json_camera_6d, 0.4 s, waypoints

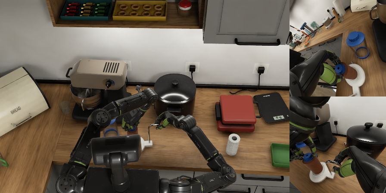R 70 154 1839, -61 56 56, -6 -74 67, 10, tips 15 34 124, 23 59 126, 6 59 125, -10 40 66, -21 39 60. L -68 155 1833, 4 68 74, 90 -34 26, 38, tips 14 -20 124, 24 -73 126, 6 -73 126, -10 -41 60, -22 -40 55. Camera 1637, -4 -67 -74
{"right": {"position": [0.070, 0.154, 1.839], "rotation": [-0.790, -0.380, -0.481, -0.055, -0.737, 0.673], "gripper": 0.010, "thumb": [0.015, 0.034, 0.124], "index": [0.023, 0.059, 0.126], "middle": [0.006, 0.059, 0.125], "ring": [-0.010, 0.040, 0.066], "little": [-0.021, 0.039, 0.060]}, "left": {"position": [-0.068, 0.155, 1.833], "rotation": [-0.427, -0.655, 0.623, 0.903, -0.339, 0.263], "gripper": 0.038, "thumb": [0.014, -0.020, 0.124], "index": [0.024, -0.073, 0.126], "middle": [0.006, -0.073, 0.126], "ring": [-0.010, -0.041, 0.060], "little": [-0.022, -0.040, 0.055]}}

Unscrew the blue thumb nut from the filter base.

{"right": {"position": [0.070, 0.154, 1.839], "rotation": [-0.790, -0.380, -0.480, -0.055, -0.737, 0.674], "gripper": 0.010, "thumb": [0.015, 0.034, 0.124], "index": [0.023, 0.060, 0.125], "middle": [0.006, 0.058, 0.125], "ring": [-0.010, 0.040, 0.066], "little": [-0.021, 0.039, 0.060]}, "left": {"position": [-0.069, 0.156, 1.833], "rotation": [0.168, -0.732, 0.660, 0.985, 0.102, -0.139], "gripper": 0.038, "thumb": [0.015, -0.020, 0.124], "index": [0.024, -0.074, 0.126], "middle": [0.006, -0.073, 0.126], "ring": [-0.010, -0.040, 0.065], "little": [-0.022, -0.040, 0.058]}}
